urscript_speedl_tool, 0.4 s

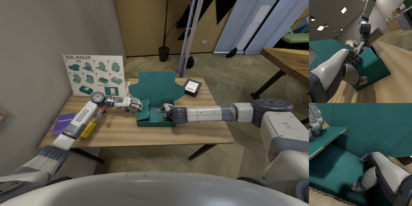R 57 603 374, -26 96 5, 1 -4 100, 80, tips 19 -1 124, 21 93 126, 4 94 124, -11 94 121, -28 96 106. L -113 538 361, 60 80 0, -80 60 1, 57, tips 15 -14 125, 21 -87 126, 4 -84 126, -13 -81 121, -28 -83 109. Base. Head 0 52. Camera 1401, 0 79 62, 100 0 0

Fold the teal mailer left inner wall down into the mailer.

speedl(in_tool([0.000, 0.000, 0.000, 0.00, 0.00, 0.00]), a=5) # right
rq_move(46) # right
set_thumb([0.000, 0.000, 0.000]) # right
set_index([0.000, 0.000, 0.000]) # right
set_middle([0.000, 0.000, 0.000]) # right
set_ring([0.000, 0.000, 0.000]) # right
set_little([0.000, 0.000, 0.000]) # right
speedl(in_tool([0.001, -0.003, 0.038, -0.38, 0.01, 0.00]), a=5) # left
rq_move(111) # left
set_thumb([0.000, 0.000, 0.000]) # left
set_index([0.000, 0.021, -0.002]) # left
set_middle([0.000, 0.008, -0.002]) # left
set_ring([0.000, 0.000, 0.000]) # left
set_little([0.000, 0.000, 0.000]) # left
set_base([0.000, 0.000, 0.000])
set_head([0.00, 0.00])
